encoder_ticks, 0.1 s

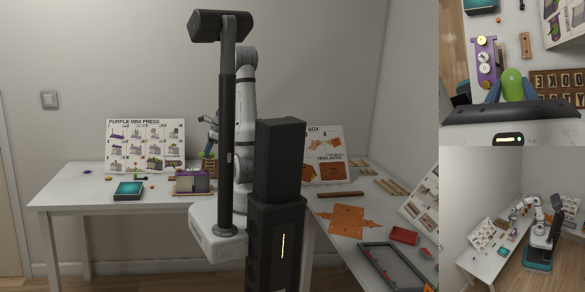R joints 9 9 129 34 42 76, 466 23 166, 14 36 -92, 94 -34 1, 43. Torso joints 443. Base. Camera -1053 567 711, 88 -36 -30, -37 -93 1
2145,2156,3511,2433,2525,2909,43,443,0,0,2048

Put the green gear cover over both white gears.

2076,2116,3542,2427,2512,2977,34,443,0,0,2048
